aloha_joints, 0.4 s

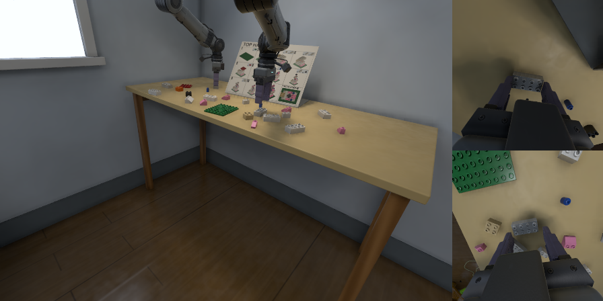R joints -15 14 -17 95 -34 -74 -46, 287 -182 805, 0 0 -100, 99 16 0, 62. L joints 21 8 -1 45 -18 -65 -31, 505 298 771, 0 0 -100, -71 -70 0, 62. Torso joints 614. Base. Camera -490 -669 1026, 67 58 -46, 67 -74 5
[0.371, 0.133, -0.022, 0.784, -0.315, -1.139, -0.533, 0.66, -0.258, 0.247, -0.293, 1.663, -0.594, -1.297, -0.802, 0.66, 0.614, 0.000, 0.000, 0.000]

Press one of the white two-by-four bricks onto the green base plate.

[0.371, 0.132, -0.022, 0.786, -0.316, -1.141, -0.533, 0.18, -0.258, 0.247, -0.293, 1.663, -0.595, -1.297, -0.802, 0.66, 0.614, 0.000, 0.000, 0.000]
